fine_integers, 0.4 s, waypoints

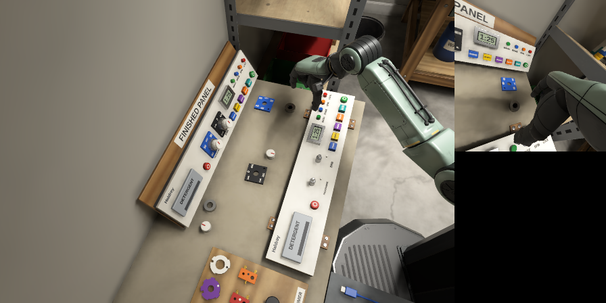R 401 -460 941, 4 1 -100, 50 -87 1, 63, tips 20 -1 149, 20 109 150, 8 53 90, -13 48 79. Camera 562 160 1646, 10 -51 -85, -99 -2 -10
40101,-45963,94094,-30326,-8080,-600,6266,1967,-76,14876,1962,10934,15022,829,5266,8980,-1322,4839,7942

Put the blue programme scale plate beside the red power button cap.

44131,-47901,93094,-31165,-2952,-1772,4087,1968,1623,14066,1968,9596,14002,827,5263,8986,-1318,4854,7893
